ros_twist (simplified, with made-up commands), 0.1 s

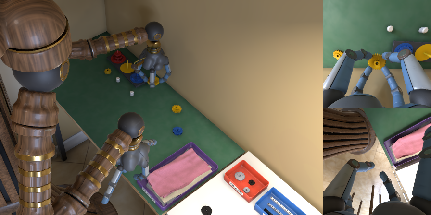R 299 -213 974, -1 5 -100, 54 -84 -5, 28, tips 0 -24 179, 146 0 157, 0 24 179, -146 0 158. L 605 292 858, 0 0 -100, -88 48 0, 49, tips 0 33 179, 34 0 178, 0 -35 178, -34 0 178. Base. Camera 21 -1018 2297, 29 59 -75, 91 -41 3

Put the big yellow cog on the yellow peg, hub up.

right_twist: {linear: {x: 0.000, y: 0.000, z: 0.000}, angular: {x: 0.00, y: 0.00, z: 0.00}}
right_gripper: {position: 0.028}
right_thumb: {thumb_x: 0.000, thumb_y: 0.000, thumb_z: 0.000}
right_index: {index_x: 0.000, index_y: 0.000, index_z: 0.000}
right_middle: {middle_x: 0.000, middle_y: 0.000, middle_z: 0.000}
right_ring: {ring_x: 0.000, ring_y: 0.000, ring_z: 0.000}
left_twist: {linear: {x: -0.027, y: 0.078, z: 0.071}, angular: {x: 0.00, y: 0.00, z: 0.00}}
left_gripper: {position: 0.034}
left_thumb: {thumb_x: 0.000, thumb_y: 0.000, thumb_z: 0.000}
left_index: {index_x: 0.000, index_y: 0.000, index_z: 0.000}
left_middle: {middle_x: 0.000, middle_y: 0.000, middle_z: 0.000}
left_ring: {ring_x: 0.000, ring_y: 0.000, ring_z: 0.000}
cmd_vel: {linear: {x: 0.000, y: 0.000}, angular: {z: 0.00}}
